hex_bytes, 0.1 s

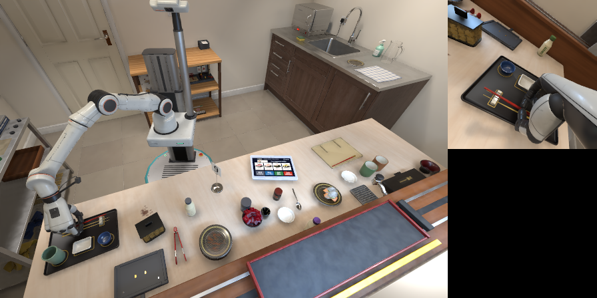R -696 962 414, 1 99 16, 33 15 -93, 0, tips 24 56 154, 26 77 156, 10 64 88, -15 61 80, -31 59 72. Base. Camera 985, 0 72 70, 100 0 0

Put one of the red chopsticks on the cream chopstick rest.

7F37FE819800800800FFF800800800800800800800800800800800800800800800800800800
